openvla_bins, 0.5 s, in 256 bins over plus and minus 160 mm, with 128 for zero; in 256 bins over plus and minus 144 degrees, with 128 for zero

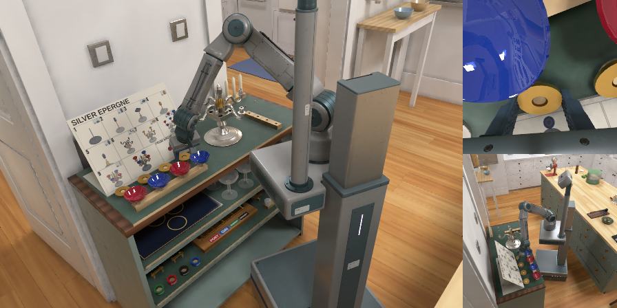R -191 9 1464, -12 60 79, -87 32 -38, 53. Base. Camera 839, -7 -83 -55

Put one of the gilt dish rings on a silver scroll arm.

159 67 95 128 133 131 100 128 128 128
